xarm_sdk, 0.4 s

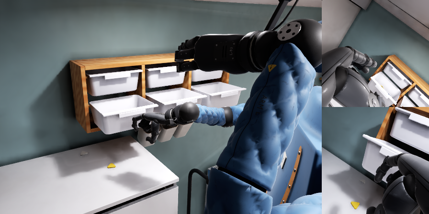R 600 -167 1410, 49 5 -87, 80 -43 43, 28, tips 17 16 108, 27 77 109, 6 44 75, -13 40 67. L 348 112 1761, 16 -95 -27, -99 -16 -2, 96, tips 17 13 122, 29 -106 124, 6 -107 125, -18 -107 121. Camera 317 676 1827, 22 -92 -32, -97 -24 0
right.set_servo_cartesian([600.3, -166.7, 1410.3, 153.9, -14.7, 68.8])
right.set_gripper_position(249)
right.move_thumb(17.0, 15.5, 107.7)
right.move_index(26.7, 76.8, 108.8)
right.move_middle(5.6, 43.6, 74.9)
right.move_ring(-13.1, 40.4, 66.6)
left.set_servo_cartesian([347.9, 111.9, 1761.5, -175.2, -74.0, -85.6])
left.set_gripper_position(850)
left.move_thumb(16.8, 12.6, 122.0)
left.move_index(29.1, -105.9, 123.5)
left.move_middle(5.6, -106.9, 124.6)
left.move_ring(-18.0, -107.0, 121.0)

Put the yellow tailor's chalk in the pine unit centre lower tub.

right.set_servo_cartesian([630.0, -187.0, 1314.5, 154.5, -9.8, 76.2])
right.set_gripper_position(253)
right.move_thumb(17.1, 15.0, 107.7)
right.move_index(26.6, 76.9, 108.9)
right.move_middle(5.6, 43.7, 74.3)
right.move_ring(-13.2, 40.4, 66.7)
left.set_servo_cartesian([347.9, 111.4, 1761.6, -175.0, -74.0, -85.9])
